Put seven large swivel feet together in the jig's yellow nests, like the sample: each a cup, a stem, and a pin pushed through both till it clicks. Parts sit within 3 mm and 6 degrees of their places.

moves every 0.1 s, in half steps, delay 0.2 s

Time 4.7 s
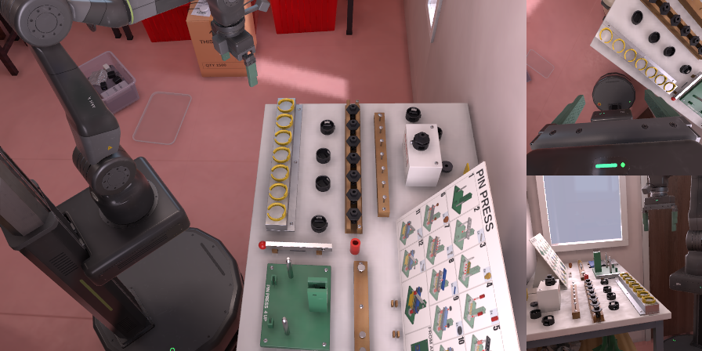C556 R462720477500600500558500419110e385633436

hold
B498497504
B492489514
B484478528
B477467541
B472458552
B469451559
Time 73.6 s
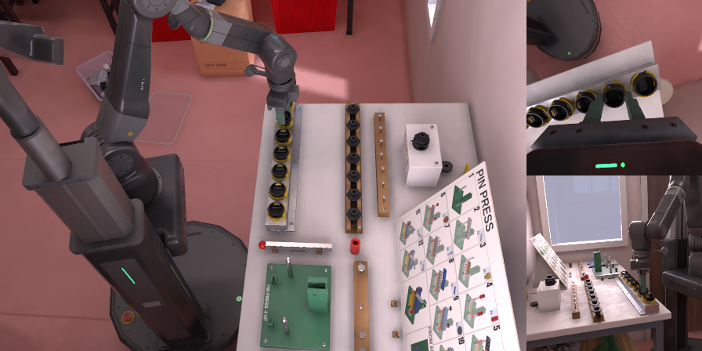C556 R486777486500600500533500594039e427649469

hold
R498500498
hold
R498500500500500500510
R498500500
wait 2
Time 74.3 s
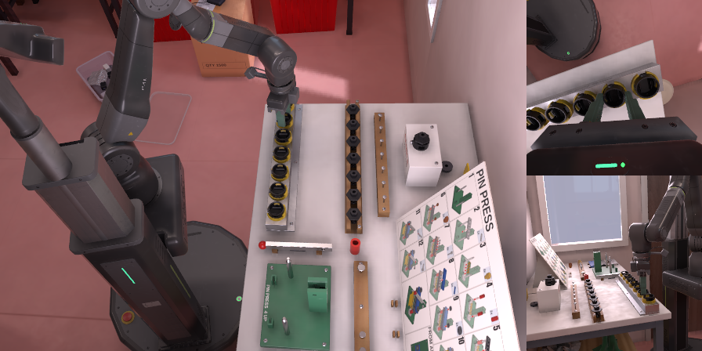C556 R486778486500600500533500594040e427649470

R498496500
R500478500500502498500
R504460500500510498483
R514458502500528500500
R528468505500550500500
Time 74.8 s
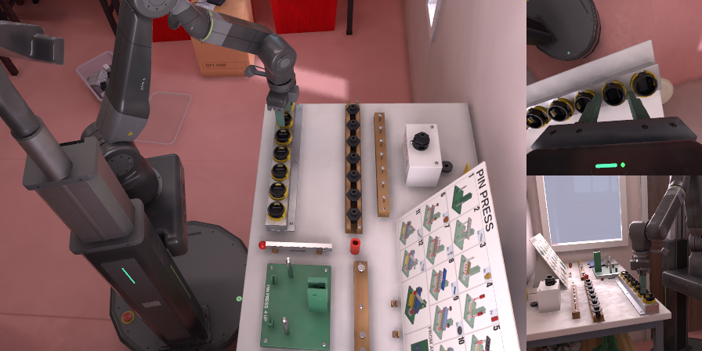C556 R487774486500600500536500593049e425648468

R540482507500568500500
R544494506500578500500
R546500508500580500500
R548502508500582500500
R548502506500582500500
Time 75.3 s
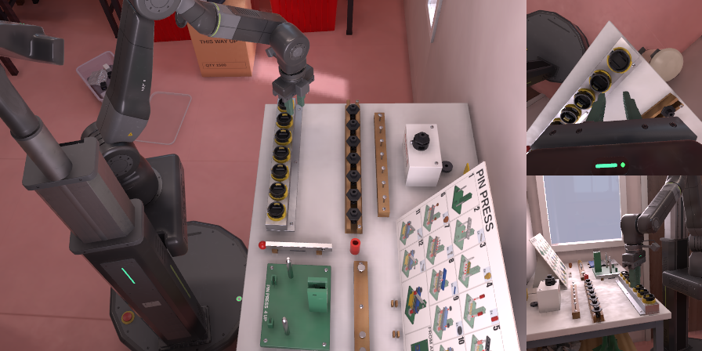C556 R497769488500600500583500556032e430650469

R546502506500582500500
R546502508500582498500
R546502508500582498500
R548500508500582498500
R548500506500582500500
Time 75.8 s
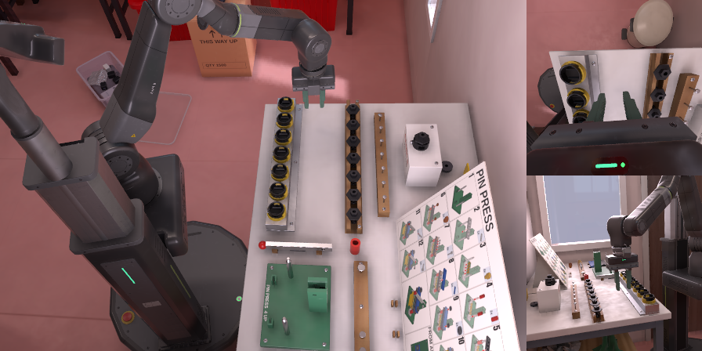C556 R510770490500600500598500482032e438656471

R546502506500582500500
R546502508500582500500
R546502508500584498500
R548502508500584498500
R546502506500580500500
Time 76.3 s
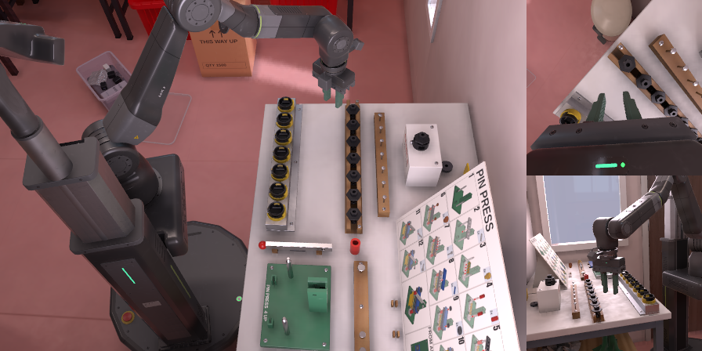C556 R524771493500600499558500418032e447664473

R544504506502578500500
R538508507500566498500
R528510505500550498500
R514516504500530500500
R504518500500514500500
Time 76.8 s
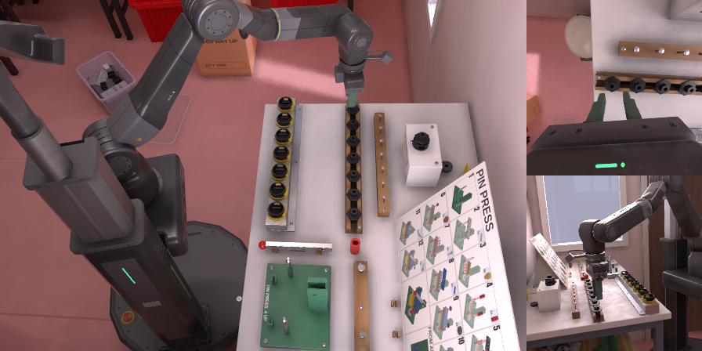C556 R535773495500600499497499400032e454672475

R500512500
hold
hold
hold
hold
R500498500
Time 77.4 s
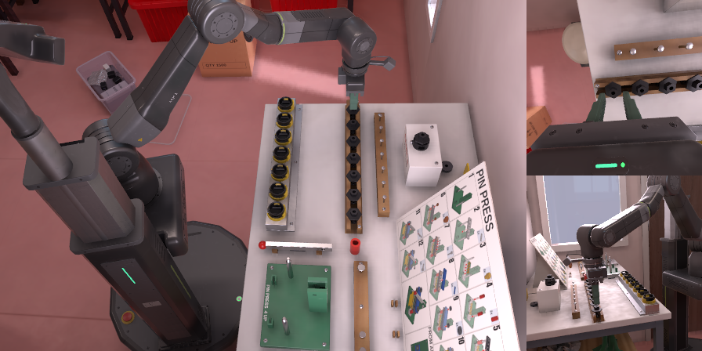C556 R536776495500600499491499400032e455674476

Re500506498
R498498500e498510498
Re496512496
R498496500e496514496
Re496516496
Re494518496
Re494520496
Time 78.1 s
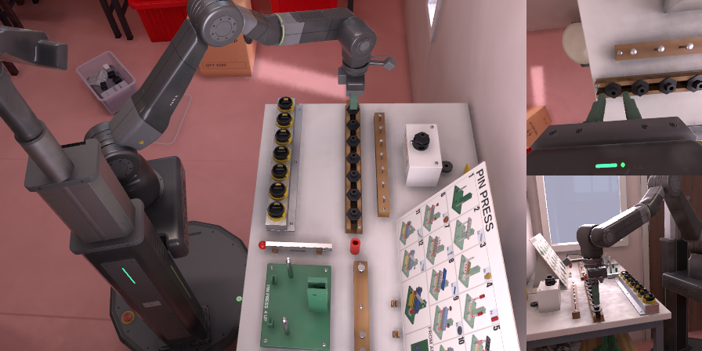C556 R536776495500600499491499400032e454677475

Re494522496
Re494526496
Re492528494
Re492530494
Re492530494
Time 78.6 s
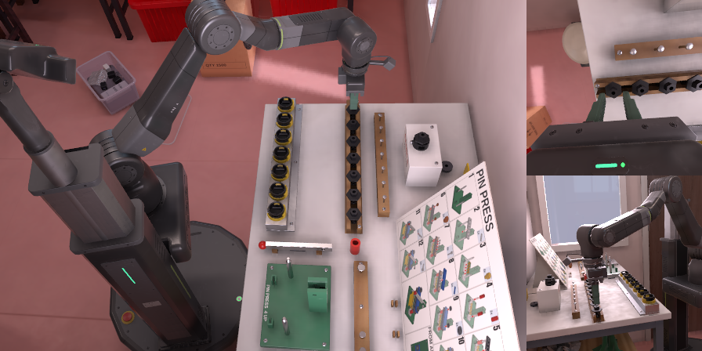C556 R536776495500600499491499400032e452683474

Re494532496
Re494532496
Re494532496
Re494532496
Re494534496
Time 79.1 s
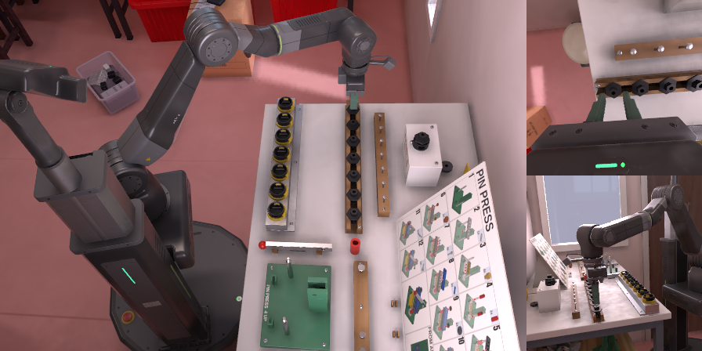C556 R536776495500600499491499400032e449690473

Re494536496
Re496536496
Re496536496
Re496536498
Re498538498
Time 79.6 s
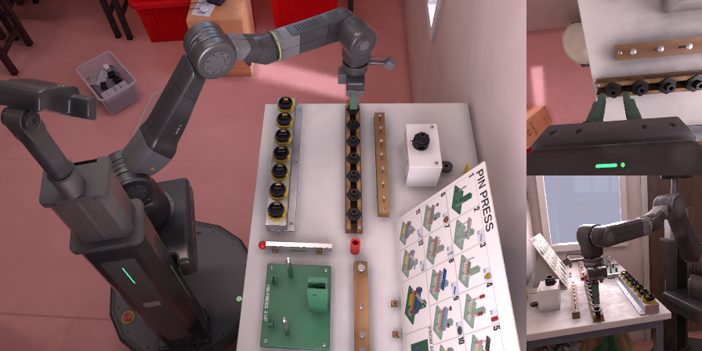C556 R536775495500600500491499400032e447699472

Re498538498
Re498538498
Re498538498
Re500540498
Re500542498
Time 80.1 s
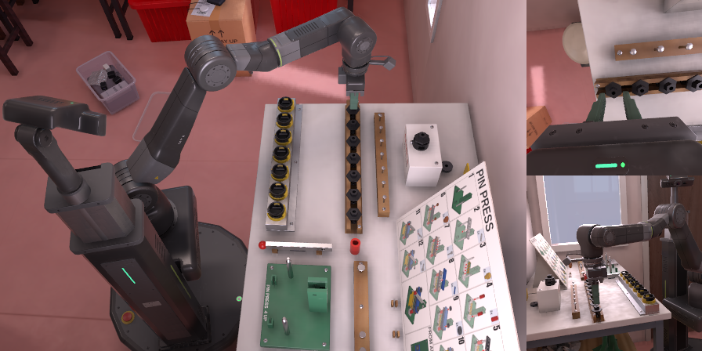C556 R536776495500600499491499400032e446709472

Re502542500
Re502540500
Re502534500
Re502528500
Re504522500
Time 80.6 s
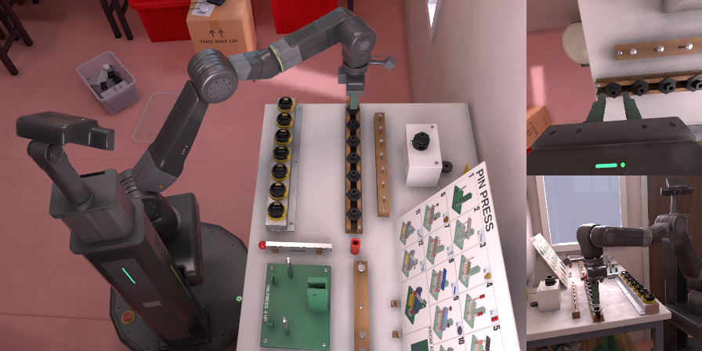C556 R536775495500600499491499400032e446719471

Re504518500
R498502498
Re502512500
hold
hold
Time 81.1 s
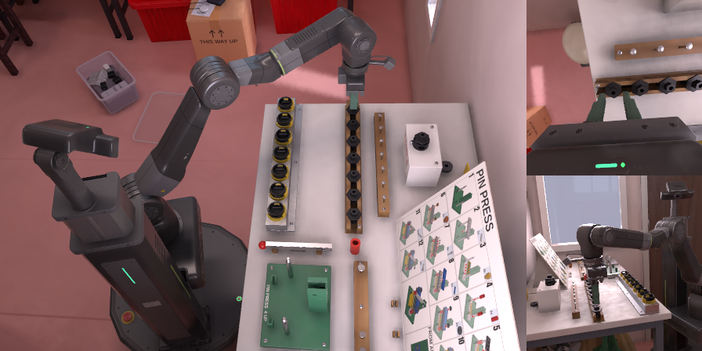C556 R536776495500600499491499400032e446722471

hold
hold
R498522502502500500500
R496540504
R496532504
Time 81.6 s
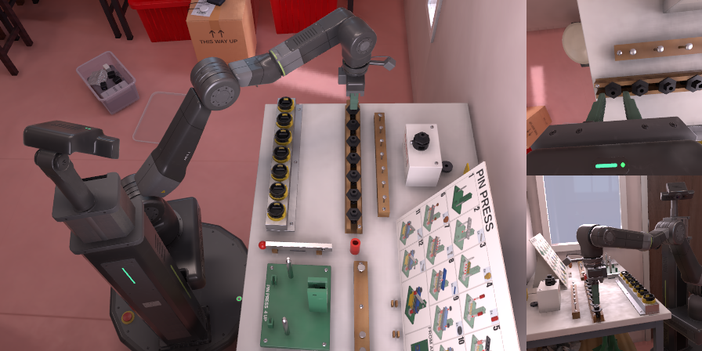C556 R536776495500600500491500400032e446723471

R498512502500500498469
hold
hold
hold
hold
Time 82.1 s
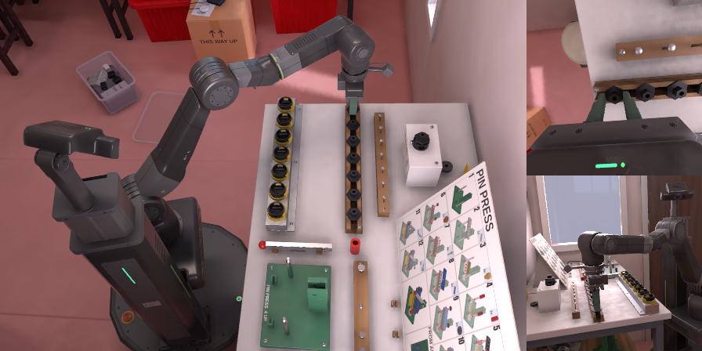C556 R536782495500600500491500400032e446722471

hold
R498496500
R498478498
R496460500500502500500
R488454500500508500500
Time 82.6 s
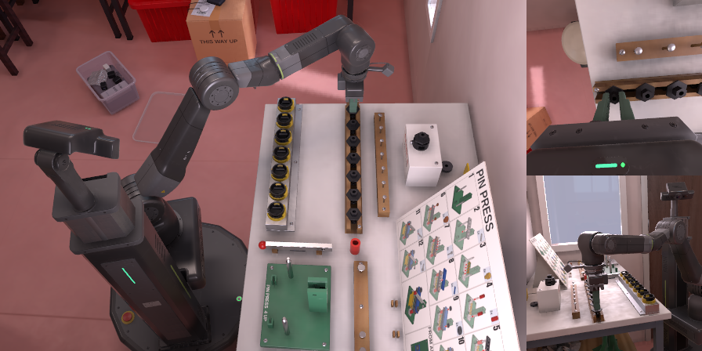C556 R536779495500600500491500400017e446722471

R478458503500518500500
R460466505500536500500
R442472506500552500500
R430476508500564500500
R424480509500568500500
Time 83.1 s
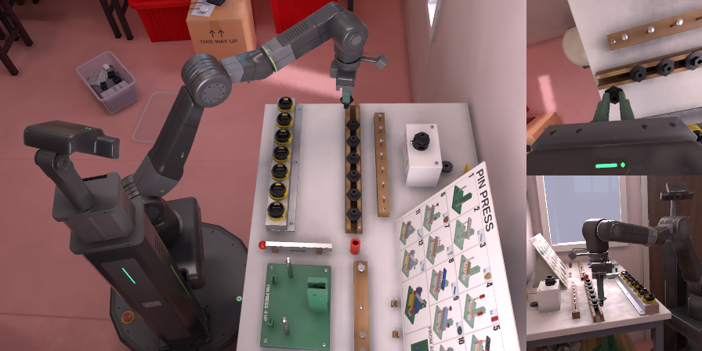C556 R528770496501600500466500406017e438716470

R422482511500570500500
R422480509500572500500
R422480509500572500500
R422482509502572502500
R422482511502572502500
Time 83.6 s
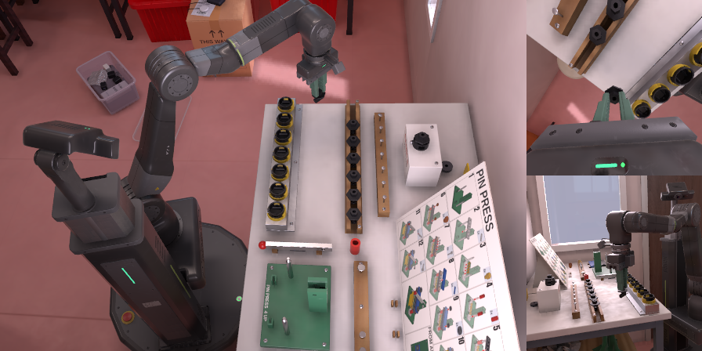C556 R505765499501600500412500452017e420705465

R424484511500570500500
R432496508500562500500
R444510506500550500500
R468520503500530500500
R486522500500514500500
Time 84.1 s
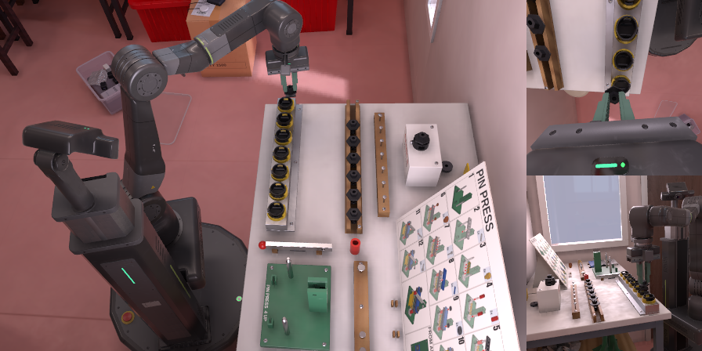C556 R488764501501600500400501506017e406698460

R496516500
hold
hold
hold
R498512498
R498524498
